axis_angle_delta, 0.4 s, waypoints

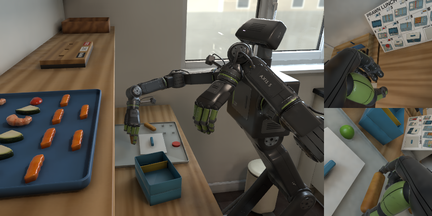R 560 -175 72, 18 0 -98, -1 100 -1, 61, tips 15 -5 125, 15 99 126, 6 44 70, -10 41 62, -21 39 57. L 372 334 373, -1 0 -100, -90 -43 1, 18, tips 15 -30 125, 21 -63 125, 5 -63 125, -12 -63 122, -27 -66 109. Base. Camera 625 1017 740, -16 -90 -40, -98 17 0

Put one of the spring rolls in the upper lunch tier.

right position: 0.0 0.1 2.7; rotation: 0.89 0.45 0.02 0.5; gripper: 5.7; thumb: 0.0 0.3 0.1; index: 0.0 -0.2 0.1; middle: 0.0 0.0 0.0; ring: 0.0 0.0 0.0; little: 0.0 0.0 0.0
left position: 0.0 0.0 0.0; thumb: 0.0 0.0 0.0; index: 0.0 0.0 0.0; ring: 0.0 0.0 0.0; little: 0.0 0.0 0.0
base: 0.0 0.0 0.0
